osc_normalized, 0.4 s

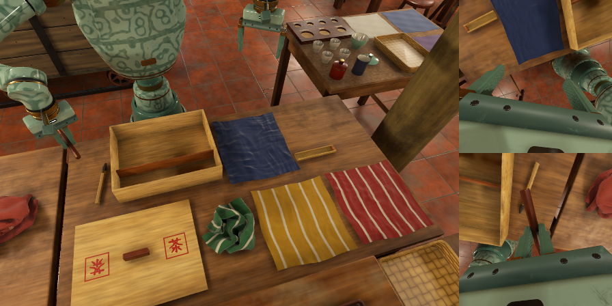R 469 -320 183, 1 0 -100, 31 -95 1, 14. L 468 304 338, 6 -4 -100, -67 -75 -1, 110. Base. Camera 1120 -106 813, -54 27 -80, 41 91 3

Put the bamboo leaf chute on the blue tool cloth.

[-0.080, 0.118, 0.135, -0.002, -0.001, 0.382, 0.82, 0.007, -0.046, -0.056, 0.026, 0.018, -0.258, -1.00, 0.000, 0.000, 0.000]
